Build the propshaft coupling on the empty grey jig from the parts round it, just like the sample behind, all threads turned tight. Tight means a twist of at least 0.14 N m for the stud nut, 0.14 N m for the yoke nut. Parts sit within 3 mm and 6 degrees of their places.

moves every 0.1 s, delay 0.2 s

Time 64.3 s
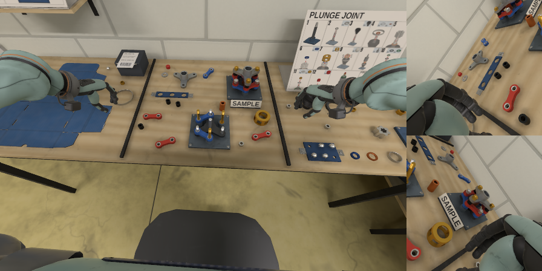C559 R580596328500600500471499596024t513521605i518558606m503558605e631535248 L427596337500600500459500409024t512479605i518442605m504442605e368546260

R512498497
hold
hold
R499498499
hold
hold
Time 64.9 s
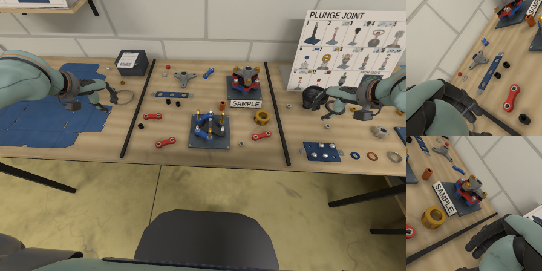C559 R587595326500600500472501596024t513521605i518558606m503558605e632532243 L427596337500600500459500409024t512479605i518442605m504442605e368547260

R499499499
R498499499 L501499499
hold
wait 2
B501498500
B505491500
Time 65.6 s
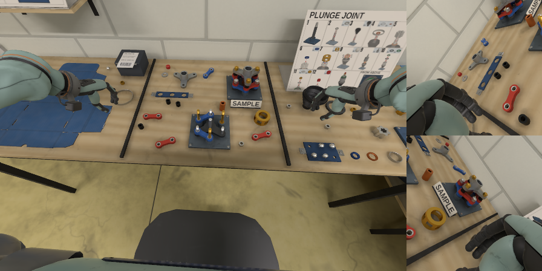C559 R587595326500600499472501596024t513521605i518558606m503558605e632533244 L427596337500600500459500409024t512479605i518442605m504442605e368547261

L501498499 B511482500
R504501501500500501500 B516473500
B521464500
B525457500
B528451500
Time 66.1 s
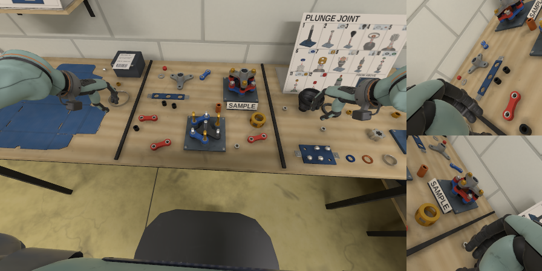C558 R587595327500600500472500596024t513521605i518558606m503558605e636533246 L428596338501600500459500409024t512479605i518442605m504442605e373547263

B531447500
B533444500
B533443500
B532444500
B531446500
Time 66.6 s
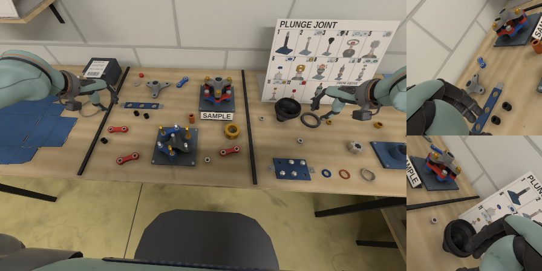C559 R587595327500600500472500596024t513521605i518558606m503558605e635533246 L427596337500600500459500409024t512479605i518442605m504442605e372547262

B529450500
B526455500
B522462500
B518470500
B512479500
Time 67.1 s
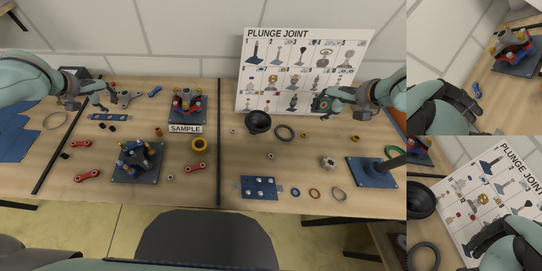C559 R586596326500600500472500596024t513521605i518558606m503558605e632532244 L427595337500600500459500409024t512479605i518442605m504442605e369546261

B507489500
hold
hold
hold
hold
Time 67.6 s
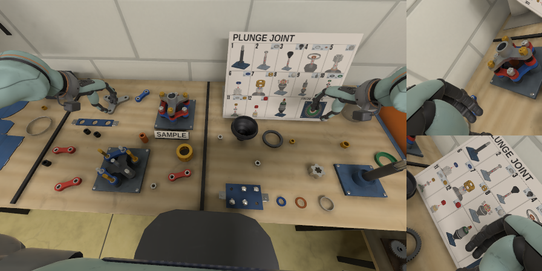C559 R586595326500600500472500596024t513521605i518558606m503558605e631532243 L427595337500600500459500409024t512479605i518442605m504442605e367546260

hold
hold
hold
hold
hold
